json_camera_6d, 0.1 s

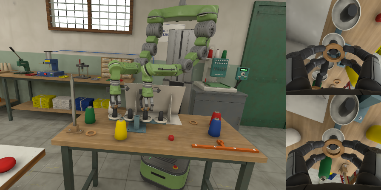R -180 80 980, -5 96 26, 29 26 -92, 40, tips 18 -28 130, 18 28 130, -18 28 131, -18 -29 130. L 19 93 972, -6 97 26, 29 26 -92, 39, tips 19 29 132, 18 -26 131, -18 -28 131, -18 28 130. Base. Camera 452, 6 -97 -25
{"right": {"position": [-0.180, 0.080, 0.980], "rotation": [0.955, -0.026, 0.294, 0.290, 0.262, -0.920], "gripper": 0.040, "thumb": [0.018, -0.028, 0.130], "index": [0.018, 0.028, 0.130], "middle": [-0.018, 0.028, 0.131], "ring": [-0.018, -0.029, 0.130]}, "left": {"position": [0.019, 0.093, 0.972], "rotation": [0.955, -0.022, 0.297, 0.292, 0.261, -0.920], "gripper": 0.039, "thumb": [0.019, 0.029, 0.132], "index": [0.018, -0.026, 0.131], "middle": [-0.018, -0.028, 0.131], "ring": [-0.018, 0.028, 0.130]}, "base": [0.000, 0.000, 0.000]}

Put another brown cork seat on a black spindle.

{"right": {"position": [-0.180, 0.080, 0.980], "rotation": [0.954, -0.010, 0.298, 0.290, 0.272, -0.918], "gripper": 0.025, "thumb": [0.018, -0.021, 0.127], "index": [0.018, 0.022, 0.129], "middle": [-0.018, 0.017, 0.127], "ring": [-0.018, -0.023, 0.129]}, "left": {"position": [0.019, 0.094, 0.972], "rotation": [0.954, -0.011, 0.300, 0.292, 0.270, -0.918], "gripper": 0.025, "thumb": [0.019, 0.027, 0.131], "index": [0.018, -0.017, 0.127], "middle": [-0.018, -0.021, 0.128], "ring": [-0.018, 0.018, 0.126]}, "base": [0.000, 0.000, 0.000]}
